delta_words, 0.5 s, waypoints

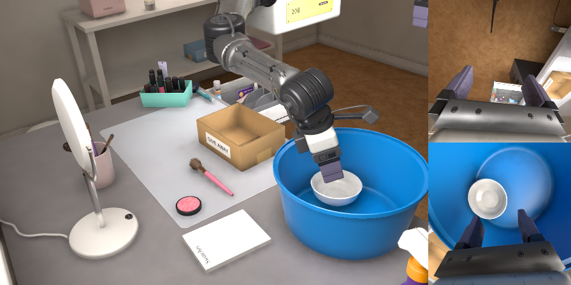R 187 505 713, 29 96 7, 3 6 -100, 65. L 521 332 1065, 0 100 0, -85 0 -53, 94. Camera 1368, -5 52 85, 100 9 0

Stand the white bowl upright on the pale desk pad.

R right 4 down 46 near 2 tipaway 10 cw 31 L right 0
